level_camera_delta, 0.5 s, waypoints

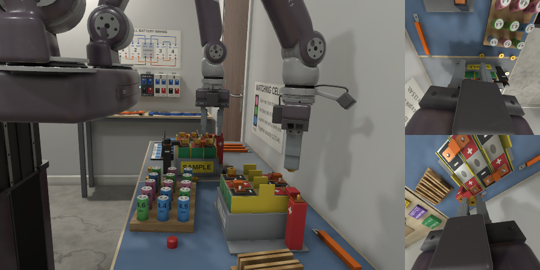R 192 176 577, 0 100 -1, 34 1 94, 20. L 32 171 842, 0 100 0, -100 0 7, 34. Base. Camera 349, 1 21 98, 100 -3 0

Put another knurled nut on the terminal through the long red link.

R496508510501465500480 L500500500 B500500500
